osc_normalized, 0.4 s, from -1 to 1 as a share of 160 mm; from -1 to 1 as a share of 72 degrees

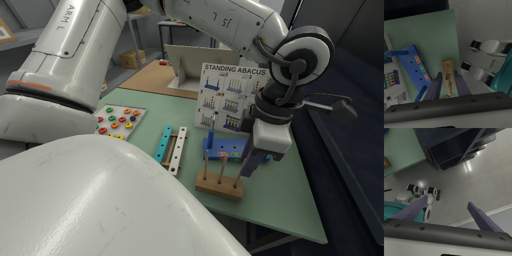R 251 -340 287, 0 0 -100, 0 -100 0, 128. L 363 102 174, 0 0 -100, -87 -50 0, 36. Base. Head 46 44. Camera 127 59 493, 50 52 -69, 72 -70 0

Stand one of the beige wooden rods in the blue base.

[0.000, 0.000, 0.000, 0.000, 0.000, 0.000, -1.00, 0.002, -0.002, -0.098, 0.000, 0.000, 0.000, 0.44, 0.000, 0.000, 0.000, 0.000, 0.000]
